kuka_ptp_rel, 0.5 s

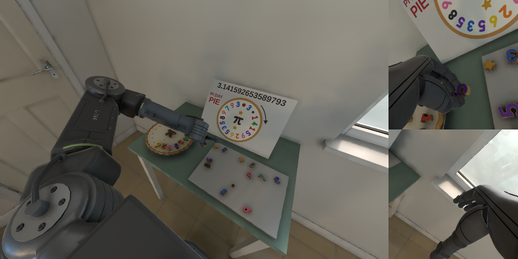R joints 140 67 -126 109 87 -66 41, 522 -318 329, 0 0 -100, 100 0 0, 81, tips 13 -10 103, 18 89 104, 3 90 105, -11 90 102, -24 88 86. L joints 98 57 -122 120 41 -70 105, 497 257 85, 0 0 -100, -91 -42 0, 14, tips 13 -27 104, 19 -54 105, 6 -53 105, -8 -34 51, -18 -33 46. Torso joints 713. Base. Camera 121 47 587, 59 41 -69, 57 -82 0

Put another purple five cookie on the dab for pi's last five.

R: PTP_REL {A1 0.32, A2 -0.33, A3 0.26, A4 -0.50, A5 0.63, A6 -0.43, A7 -0.37}
L: PTP_REL {A1 1.34, A2 22.50, A3 1.24, A4 -2.46, A5 0.66, A6 8.70, A7 -18.64}
L: GRIP(0.1)
SET_torso({t1 -4.8})
